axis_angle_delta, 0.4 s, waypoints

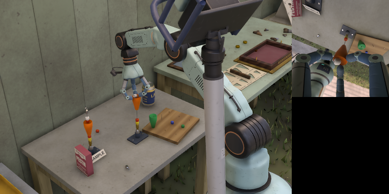R 547 -13 223, -29 7 -95, -4 -100 -6, 33, tips 0 -30 135, 21 12 133, -16 9 131. Base. Camera -591 917 1119, 65 -56 -52, -66 -75 -2

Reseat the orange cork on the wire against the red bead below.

position: -0.2 0.2 -0.5; rotation: 0.32 0.87 0.38 0.1; gripper: 2.9; thumb: 0.0 0.0 -0.1; index: -0.4 -0.3 -0.2; middle: 0.0 0.0 0.0
base: 0.0 0.0 0.0
